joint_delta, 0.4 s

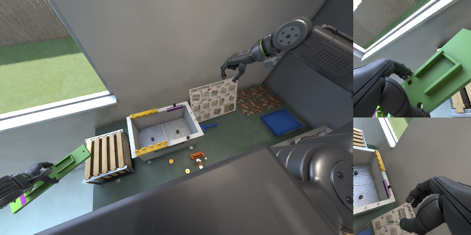R joints 106 94 -94 118 102 -64 -11, 423 -359 547, 0 0 -100, 82 58 0, 27, tips 12 19 104, 20 59 105, 5 59 105, -8 34 56, -18 33 50. L joints 29 101 -71 129 23 -46 95, 347 434 333, -3 -1 -100, -89 -46 4, 67, tips 13 -1 104, 20 -81 106, 5 -81 105, -9 -36 47, -19 -35 43. Torso joints 934. Base. Head -19 57. Camera 117 -22 864, 51 -18 -84, -33 -94 0

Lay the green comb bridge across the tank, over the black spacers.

R500501500501500500500500t500500500i500499500m500500500r500500500l500500500 L497384535553477442364486t501477499i499510501m500512499r500500500l500500500 B500500500 E500500
